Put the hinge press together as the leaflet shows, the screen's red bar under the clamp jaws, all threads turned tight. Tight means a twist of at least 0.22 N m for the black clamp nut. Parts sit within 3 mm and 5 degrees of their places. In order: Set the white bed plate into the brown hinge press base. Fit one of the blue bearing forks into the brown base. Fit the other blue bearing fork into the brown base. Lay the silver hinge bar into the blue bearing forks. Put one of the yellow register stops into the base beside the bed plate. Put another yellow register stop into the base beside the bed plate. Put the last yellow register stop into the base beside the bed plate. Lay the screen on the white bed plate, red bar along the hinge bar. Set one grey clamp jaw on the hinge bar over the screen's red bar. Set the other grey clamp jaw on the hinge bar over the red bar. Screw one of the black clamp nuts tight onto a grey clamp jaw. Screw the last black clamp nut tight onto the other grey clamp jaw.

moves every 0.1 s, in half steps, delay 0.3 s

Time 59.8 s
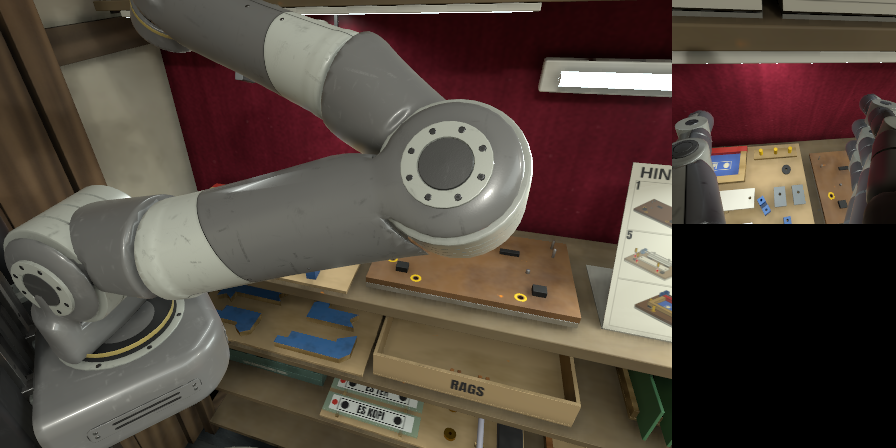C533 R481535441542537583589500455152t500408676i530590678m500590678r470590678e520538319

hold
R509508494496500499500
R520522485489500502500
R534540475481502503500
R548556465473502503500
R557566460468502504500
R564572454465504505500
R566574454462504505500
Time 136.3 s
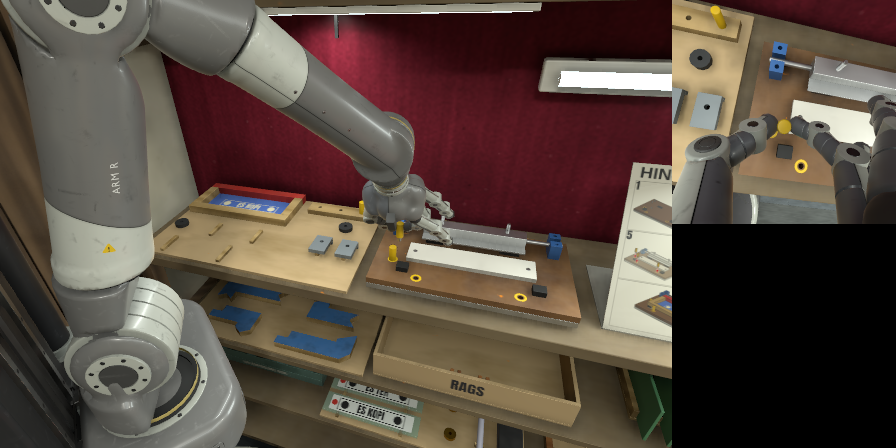C533 R531618421517584552598492480011t500481676i530598676m500515678r470596676e449504346

R503534492
R500520497
hold
hold
R500500500
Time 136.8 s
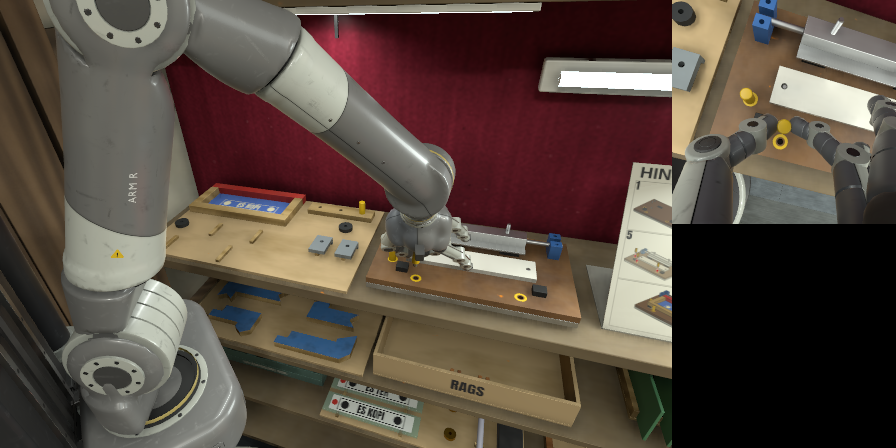C533 R535627413513584552599493486011t500482676i530598676m500515678r470596676e457506345

hold
R499502487
R497502473500498500500
R497502473
R498504482
R499508492
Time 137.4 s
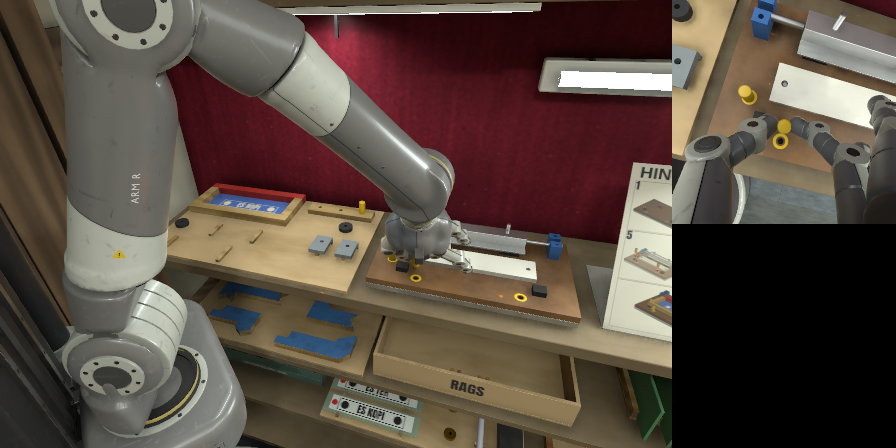C533 R535627412513584552599493486011t500482676i530598676m500515678r470596676e457506345

R500512497
R500516500
R500520500e516506494
R500514500e512504494
Re504500498
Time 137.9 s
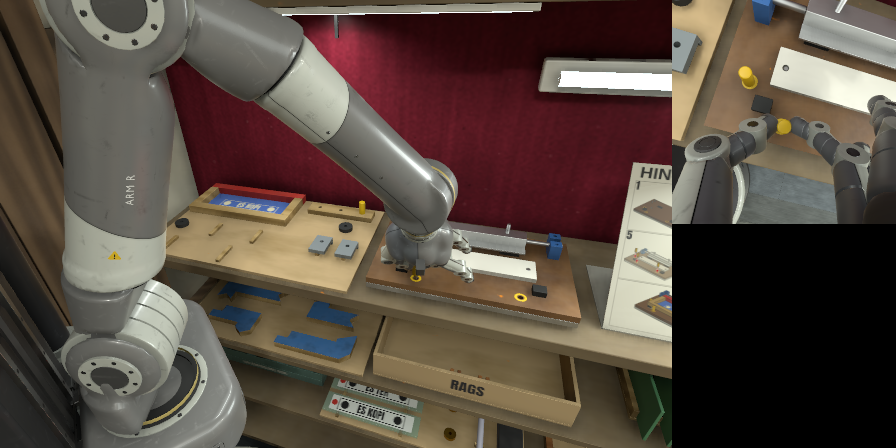C533 R535630408513584552599493487011t500482676i530598676m500515678r470596676e458506344

hold
hold
hold
hold
hold
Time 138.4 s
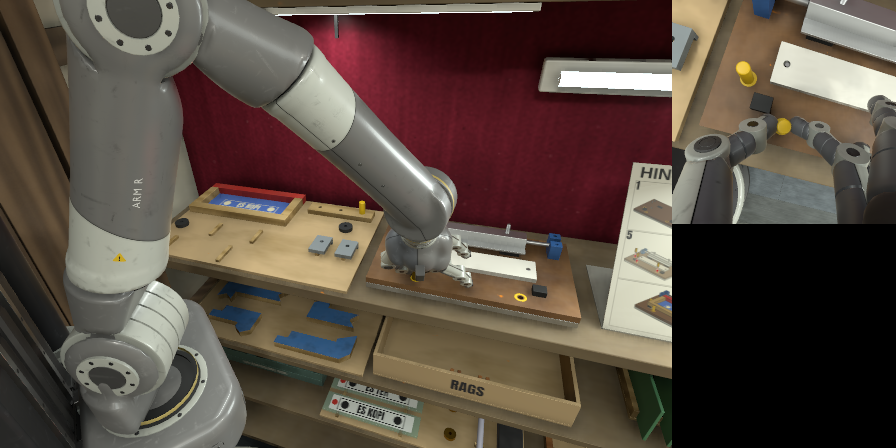C533 R535632408513584552599493487010t500481676i530598676m500515678r470596676e460506343

hold
hold
Ri500500499m500488496r500499501
Rt500504499m500495498r500499500
Rt500499500i500501500m500501500r500500499
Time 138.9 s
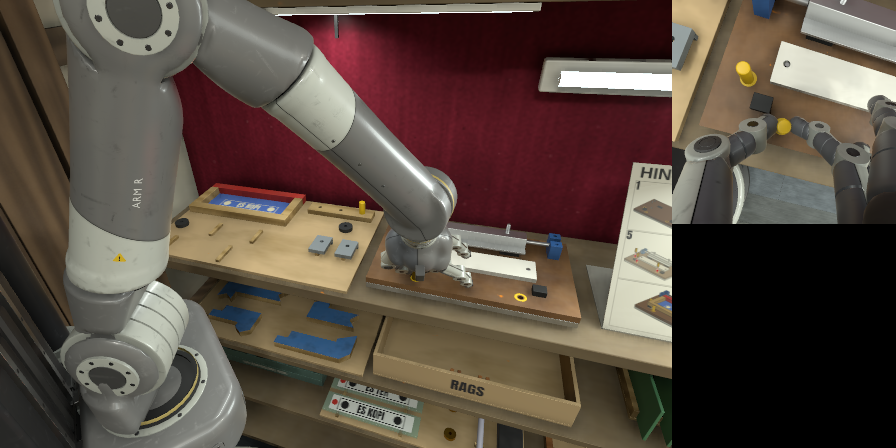C533 R535632408513584552599493487010t500481676i530598676m500515678r470596676e460506343

Rt500498500i500501500m500502500r500501500
R500502500t500497500m500502500r500501500
Rt500496500m500503500
Rt500493500i500510495m500507500r500510495
Rt500495500i500516490r500517490
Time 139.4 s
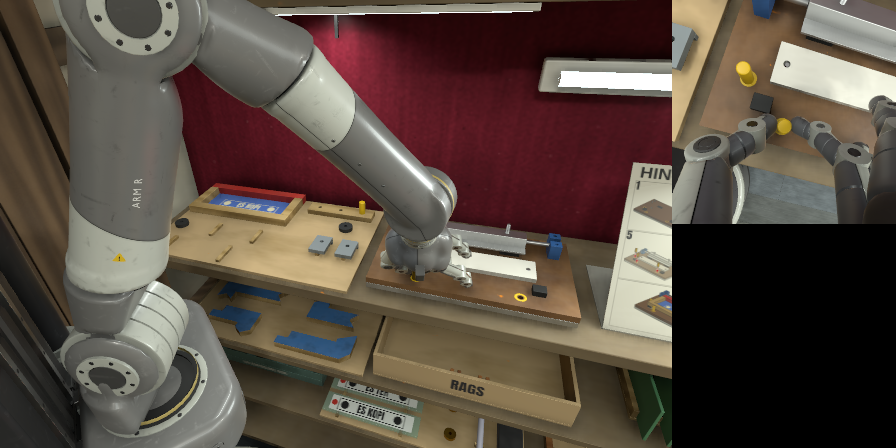C533 R535632408513584552599493487014t500480676i530599675m500517678r470595675e460506343

Ri500514491r500522486
Ri500508494r500516489
Ri500515488r500512491
R499486502r500507494
R498466503500502500500t500498500m500501500r500505496
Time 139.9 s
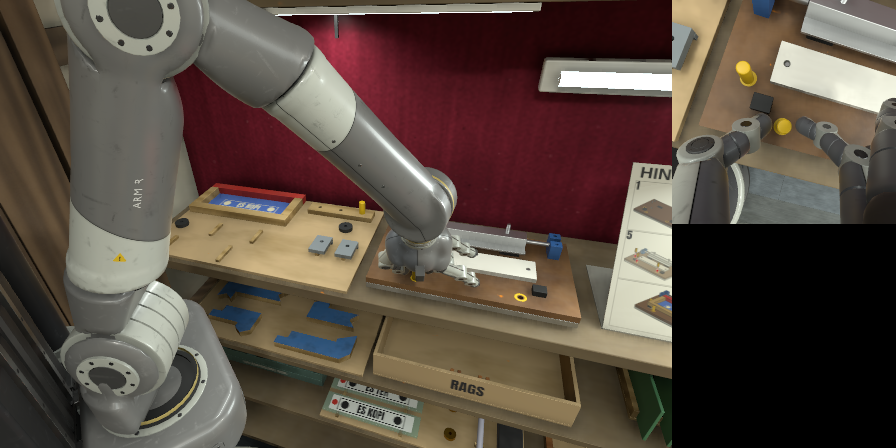C533 R535632408513584552599493487027t500474676i530609669m500524678r470611667e460506343

R492454521500508500500i500505496
R482452546500514500500t500499500i500505496
R475468568498520499500i500503497
R471488580498526499500
R472498578498526499500i500502498
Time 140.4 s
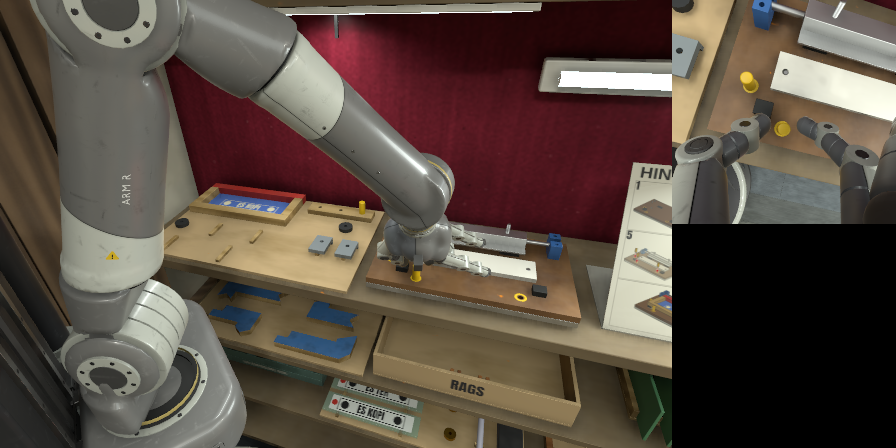C533 R534625411515584552598493483030t500472676i530622659m500525678r470625657e451504344

R475500568498522499500
R478498560500520500500i500504496
R480500557500518500500
R482500553497518500500
R481498552497518500500
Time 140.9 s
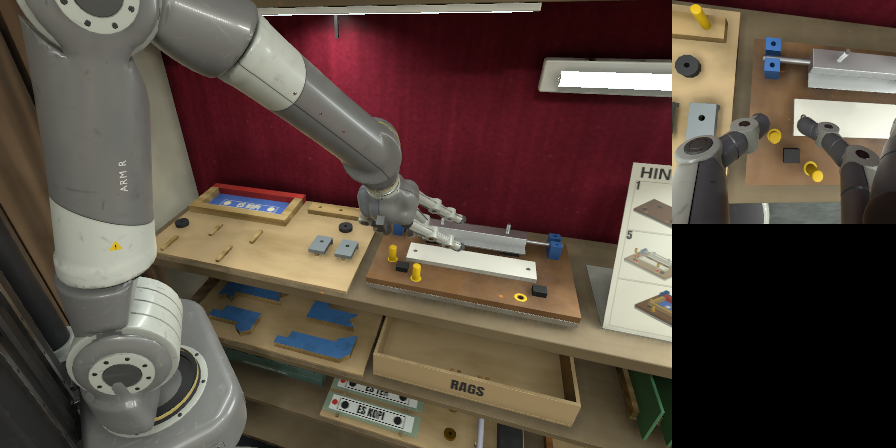C533 R527622429525585546593492464030t500472676i530622659m500525678r470625657e447504348

R481498552497518500500i500503497
R482500553497518500500
R482500558498520499500i500504496
R479498561498520499500
R476500566500522497500i500503497
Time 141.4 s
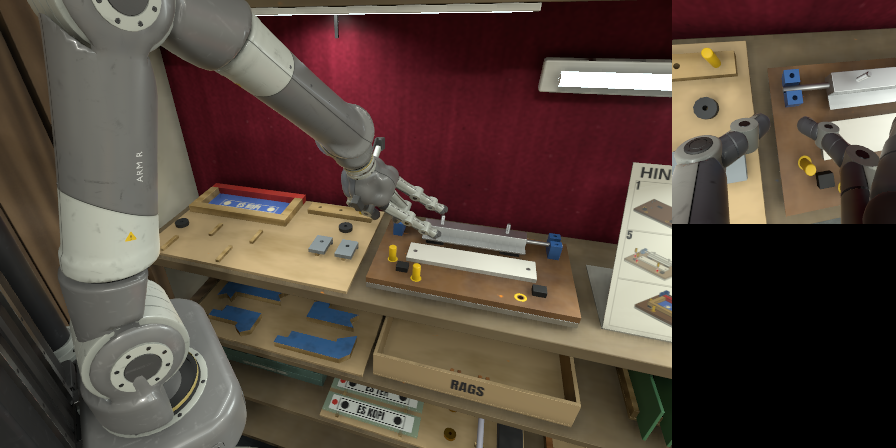C533 R522622446533586539585492447030t500472676i530622660m500525678r470625657e447505358

R473500574502524497500
R471500580502526497500
R472500578503526495500
R475504571502524494500i500503497
R482514546501516496500
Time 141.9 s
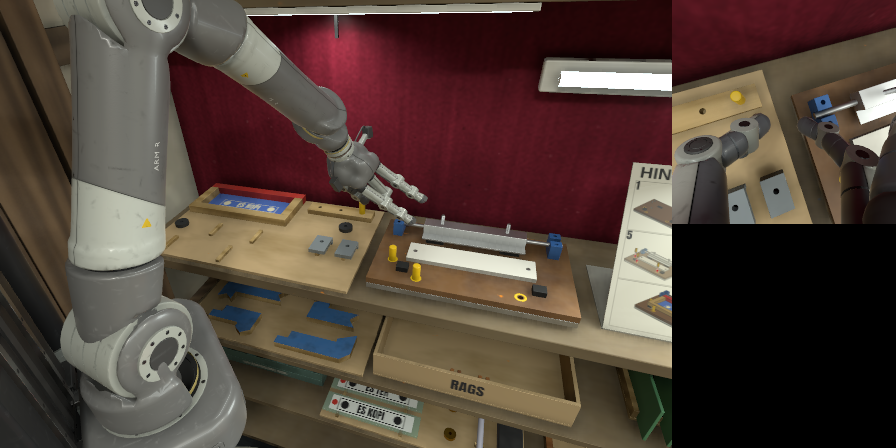C533 R516622462540586532574491433030t500472676i530621660m500525678r470625657e445508370

R491520523501506498500
R498514506i500503497
hold
Ri500503497
Ri500503497
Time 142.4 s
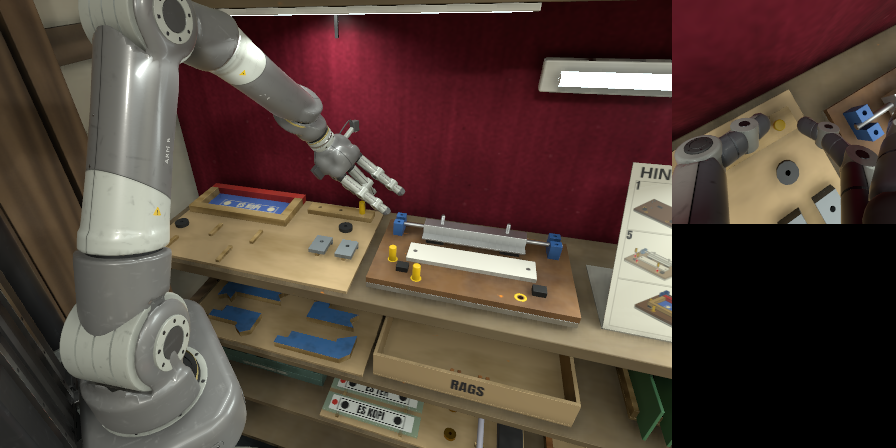C533 R511625478548584525560489421030t500472676i530619662m500525678r470625657e442514385

R501502498i500503497
R500512500i500503497
R500524500i500504496
R500530500
R501530498i500506495
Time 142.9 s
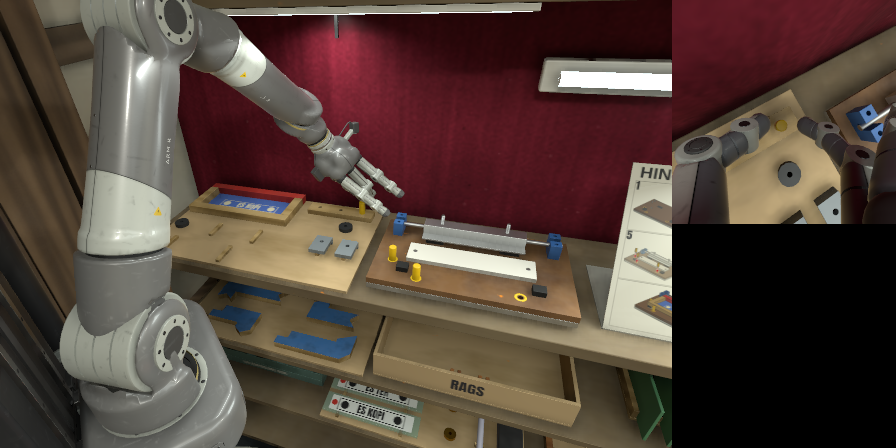C533 R510626477547584525560490421030t500472676i530616664m500525678r470625657e442514385

R500526500
R500520500
Ri500505496e505504503
Ri500505496
Ri500505496
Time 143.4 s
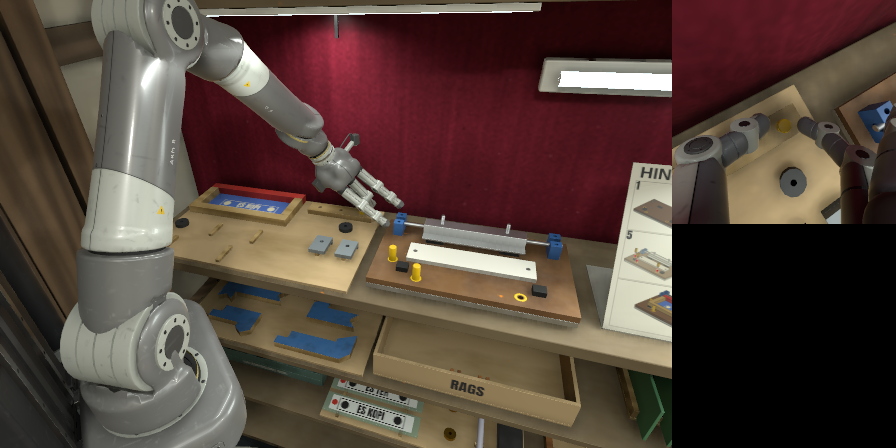C533 R511633478547584525560490421030t500472676i530617663m500525678r470625657e442516389

R500500500t500504500i500505496m500496500
Rt500505500m500495500
R500500500500502500500t500505500m500495500
Rt500505500m500495500
Rt500505500m500495500
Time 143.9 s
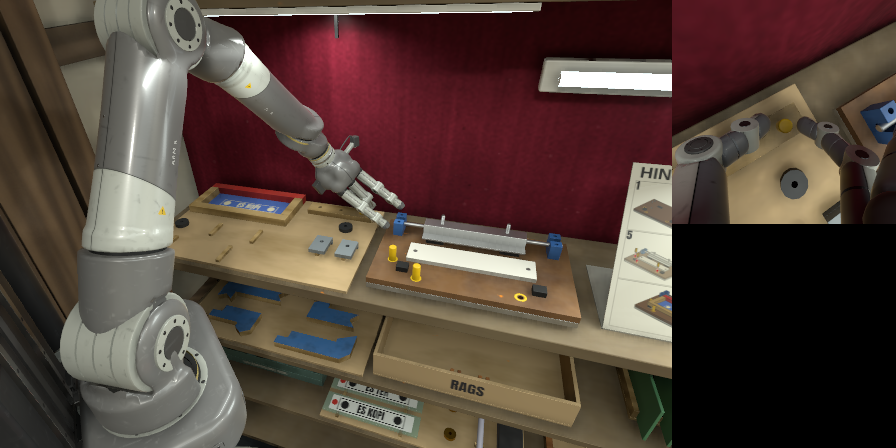C533 R511634478547584525561490421025t500475676i530623658m500523678r470625657e443516389

Rt500505500m500495500
Rt500505500m500495500
Rt500501500m500499500
Rt500503498i500500499m500493497r500499501
Rt500507497i500497503m500488495r500495504
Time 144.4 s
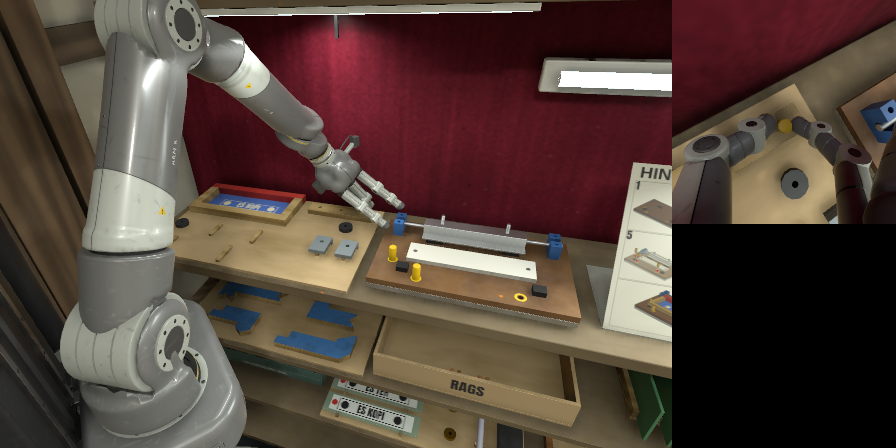C533 R511634478548584525560490421013t500481676i530623659m500517679r470625657e442516389

Rt500509496i500493506m500485493r500491508
Ri500492506m500486494
Rt500509497i500491506r500492506
Ri500493505r500492506
Ri500492505r500492506
R501496498i500492505r500492505
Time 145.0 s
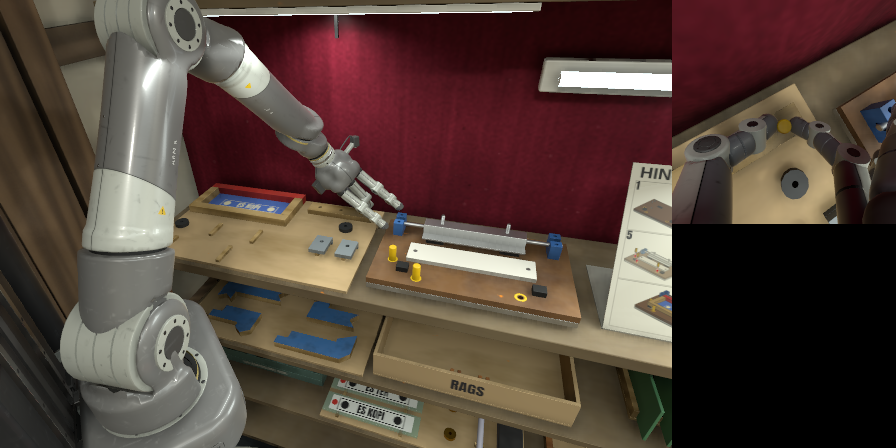C533 R511634478548584525560490421011t500481675i530614666m500515677r470617664e442516389

R501478498m500487495r500496502
R502458497i500495503
R507446490i500496502r500496502
R515444481500498500500i500496502r500494503
R532452464
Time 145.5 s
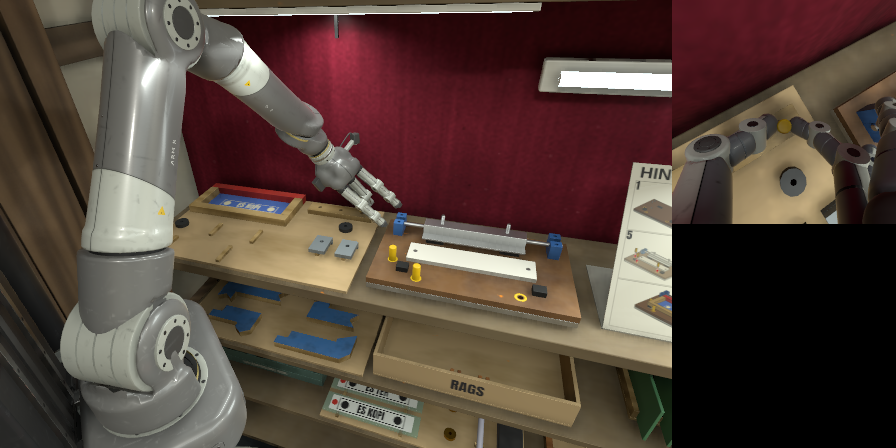C533 R511629477548584525560490421011t500481676i530603673m500515677r470606671e442515386

R548464446502496501500i500497501r500495503
R561480433503496500500r500495502
R570492424503496500500
R569500422500494500500i500497501
R570500420500494500500r500498501
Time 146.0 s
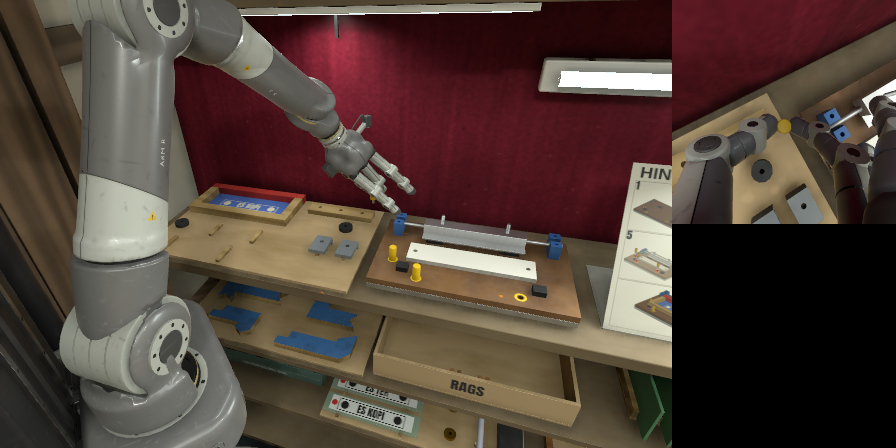C533 R519618468547584527562490422011t500481676i530598675m500515677r470600674e444510377

R570500420502496501500
R572500421502496501500
R571500423500496500500
R568498423500496500500
R567500425502496501500
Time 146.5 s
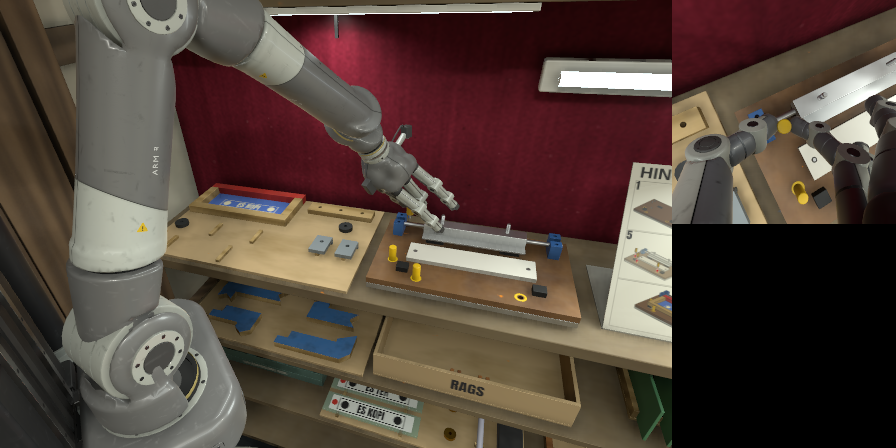C533 R539618446546584530565491425011t500481676i530595676m500515677r470595676e449507365

R568500423500494503500
R569500422499494502500
R571500423500494500500
R571500423
R572500421502496501500
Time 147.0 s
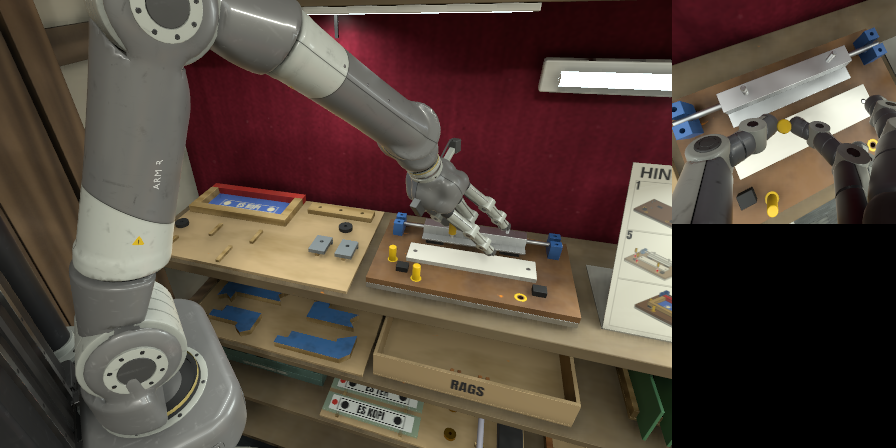C533 R558618425544584532569492428011t500481676i530595676m500515677r470595676e457507356

R569500422500494503500
R568502423499494502500
R555518438500496500500
R537538457
R519544477
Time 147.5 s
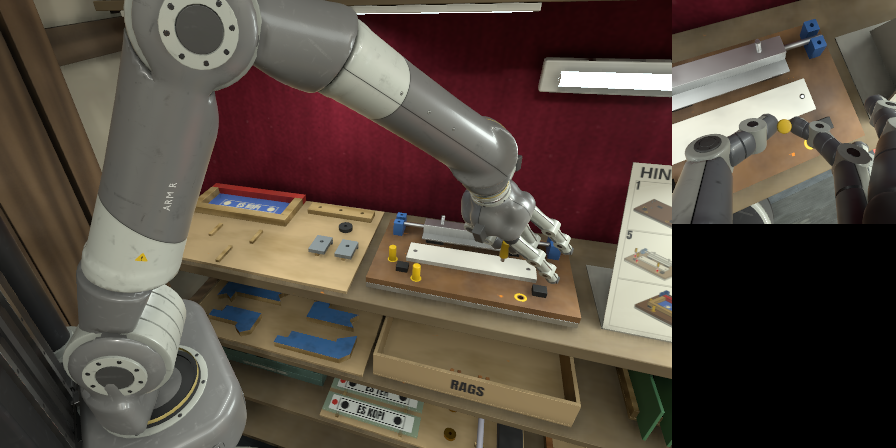C533 R578618403541584535572493431011t500481676i530595676m500515677r470595676e469510347

R507536493
R500522500
hold
hold
hold
